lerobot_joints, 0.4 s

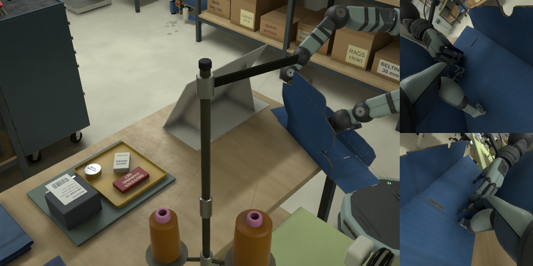R joints 101 22 46 66 17 -44 -101, 567 -105 834, -7 1 -100, 12 99 1, 0, tips 13 35 103, 18 44 105, 4 46 104, -10 49 102. L joints 104 13 40 73 4 -28 -85, 566 16 833, 3 -2 -100, -18 98 -3, 81, tips 13 9 102, 18 -88 104, 3 -88 105, -10 -88 102. Torso joints 693. Base. Camera 1305 1029 1808, -23 -76 -61, -96 30 -1
{"right_j1.pos": 100.9, "right_j2.pos": 22.0, "right_j3.pos": 46.0, "right_j4.pos": 65.7, "right_j5.pos": 16.8, "right_j6.pos": -44.4, "right_j7.pos": -101.3, "right_grip.pos": 0, "right_thumb_x.pos": 13.0, "right_thumb_y.pos": 35.3, "right_thumb_z.pos": 102.9, "right_index_x.pos": 17.5, "right_index_y.pos": 44.0, "right_index_z.pos": 104.6, "right_middle_x.pos": 3.8, "right_middle_y.pos": 46.4, "right_middle_z.pos": 104.0, "right_ring_x.pos": -10.2, "right_ring_y.pos": 48.8, "right_ring_z.pos": 101.8, "left_j1.pos": 104.3, "left_j2.pos": 12.7, "left_j3.pos": 39.7, "left_j4.pos": 73.1, "left_j5.pos": 3.7, "left_j6.pos": -28.0, "left_j7.pos": -85.3, "left_grip.pos": 100, "left_thumb_x.pos": 12.6, "left_thumb_y.pos": 9.3, "left_thumb_z.pos": 102.3, "left_index_x.pos": 18.0, "left_index_y.pos": -87.7, "left_index_z.pos": 104.3, "left_middle_x.pos": 3.3, "left_middle_y.pos": -87.8, "left_middle_z.pos": 105.0, "left_ring_x.pos": -10.5, "left_ring_y.pos": -87.9, "left_ring_z.pos": 102.2, "t1.pos": 692.7, "forward.pos": 0.0, "left.pos": 0.0, "turn_left.pos": 0.0}

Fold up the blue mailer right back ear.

{"right_j1.pos": 98.1, "right_j2.pos": 20.6, "right_j3.pos": 45.4, "right_j4.pos": 62.3, "right_j5.pos": 15.9, "right_j6.pos": -45.4, "right_j7.pos": -101.5, "right_grip.pos": 0, "right_thumb_x.pos": 16.8, "right_thumb_y.pos": 62.8, "right_thumb_z.pos": 86.1, "right_index_x.pos": 16.2, "right_index_y.pos": 26.4, "right_index_z.pos": 95.5, "right_middle_x.pos": 3.7, "right_middle_y.pos": 37.8, "right_middle_z.pos": 99.8, "right_ring_x.pos": -10.2, "right_ring_y.pos": 44.3, "right_ring_z.pos": 100.7, "left_j1.pos": 101.9, "left_j2.pos": 11.5, "left_j3.pos": 38.7, "left_j4.pos": 70.8, "left_j5.pos": 4.7, "left_j6.pos": -28.9, "left_j7.pos": -85.2, "left_grip.pos": 86, "left_thumb_x.pos": 15.8, "left_thumb_y.pos": 4.4, "left_thumb_z.pos": 103.2, "left_index_x.pos": 18.0, "left_index_y.pos": -87.8, "left_index_z.pos": 104.3, "left_middle_x.pos": 3.5, "left_middle_y.pos": -68.9, "left_middle_z.pos": 107.0, "left_ring_x.pos": -10.5, "left_ring_y.pos": -87.9, "left_ring_z.pos": 102.1, "t1.pos": 691.1, "forward.pos": 0.0, "left.pos": 0.0, "turn_left.pos": 0.0}
